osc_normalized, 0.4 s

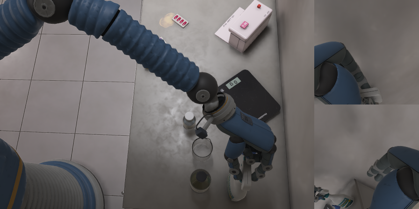R 713 -93 1261, 0 94 -34, 94 -12 -33, 154, tips 26 -17 196, 37 167 199, 7 168 200, -22 168 194. L 911 398 1160, 18 -53 -83, -95 -31 0, 8, tips 26 -50 199, 29 -98 200, 11 -70 120, -19 -65 106. Camera 804 189 2162, -21 30 -93, 93 37 -9

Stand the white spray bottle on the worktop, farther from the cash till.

[0.000, 0.000, 0.000, 0.000, 0.000, 0.000, -1.00, 0.000, 0.000, 0.000, 0.000, 0.000, 0.000, 0.000, 0.000, 0.000, 0.000, 0.000, 0.000, -0.002, -0.001, 0.050, 0.000, 0.000, 0.000, 1.00, 0.012, -0.142, -0.053, 0.034, 0.169, -0.062, 0.001, 0.001, -0.045, 0.000, 0.000, -0.043]
